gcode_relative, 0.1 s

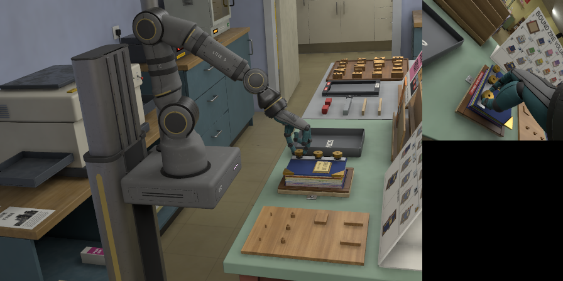R 396 -3 76, -1 0 -100, 99 -15 -1, 9, tips 14 25 104, 12 56 106, 6 38 52. Base. Camera 635 -1274 588, -34 88 -34, 94 32 -10

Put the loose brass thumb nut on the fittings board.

G91 G1 X0.0 Y-0.2 Z0.5 A0.1 B-0.3 C7.2 S0.0
M100 (thumb) -1.5 -1.3 0.2
M100 (index) 0.6 -0.6 -1.3
